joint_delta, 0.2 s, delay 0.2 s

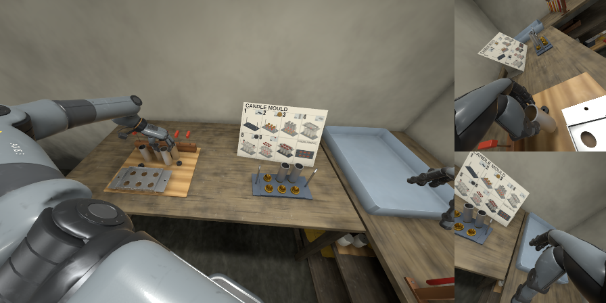R joints 2 90 6 130 74 -66 36, 515 -328 298, 0 -1 -100, 99 15 -1, 96, tips 17 -13 122, 29 106 123, 6 107 125, -18 107 121. L joints 30 101 -53 80 146 -58 -82, 457 555 135, -1 0 -100, -62 78 1, 31, tips 16 -22 123, 26 -70 125, 6 -69 125, -13 -40 61. Torso joints 628. Base. Head 27 45. Camera 123 38 646, 63 32 -70, 46 -89 0

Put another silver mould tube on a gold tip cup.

R497499501501498501500500t500500500i500500500m500500500r500500500 L603506449636400605710486t503482496i499509498m500509497r500499497 T501 B500500500
